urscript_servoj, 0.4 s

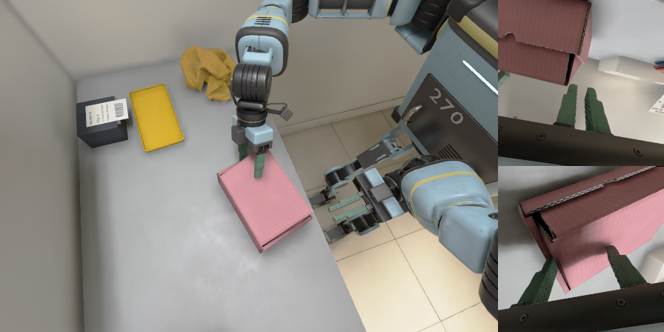R joints 98 45 -80 100 87 -62 46, 545 -140 108, 17 46 -87, -14 89 44, 69. L joints 125 -3 -137 135 22 -112 150, 414 54 131, 95 -3 -31, 3 100 -1, 13. Torso joints 429. Base. Camera 671 80 646, -20 -37 -91, -92 39 5
servoj([1.7066, 0.7848, -1.4020, 1.7370, 1.5242, -1.0756, 0.7990]) # right
rq_move(95) # right
servoj([2.1842, -0.0558, -2.3833, 2.3576, 0.3864, -1.9581, 2.6235]) # left
rq_move(226) # left
set_torso([0.429])
set_base([0.000, 0.000, 0.0000])

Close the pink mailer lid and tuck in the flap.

servoj([1.7511, 0.7240, -1.4731, 1.7477, 1.3975, -1.1632, 0.9000]) # right
rq_move(93) # right
servoj([2.3156, 0.2702, -2.1864, 2.3707, 0.6297, -1.5195, 2.3669]) # left
rq_move(232) # left
set_torso([0.430])
set_base([0.000, 0.000, -0.0001])
